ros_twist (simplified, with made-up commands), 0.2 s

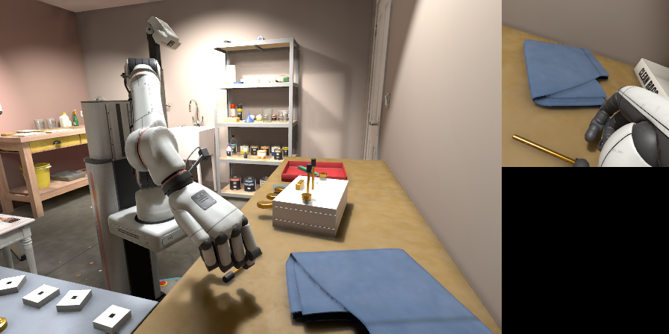R 599 -229 41, 2 22 -98, 99 -10 0, 16, tips 24 40 155, 24 93 157, 9 62 105, -14 57 94, -30 55 85. Base. Camera 931 -650 385, -54 81 -24, 84 55 -2

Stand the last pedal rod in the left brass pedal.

twist: {linear: {x: -0.002, y: -0.017, z: -0.077}, angular: {x: 0.09, y: 0.02, z: -0.02}}
gripper: {position: 0.016}
thumb: {thumb_x: 0.000, thumb_y: 0.000, thumb_z: 0.000}
index: {index_x: 0.000, index_y: 0.000, index_z: 0.000}
middle: {middle_x: 0.000, middle_y: 0.000, middle_z: 0.000}
ring: {ring_x: 0.000, ring_y: 0.000, ring_z: 0.000}
little: {little_x: 0.000, little_y: 0.000, little_z: 0.000}
cmd_vel: {linear: {x: 0.000, y: 0.000}, angular: {z: 0.00}}
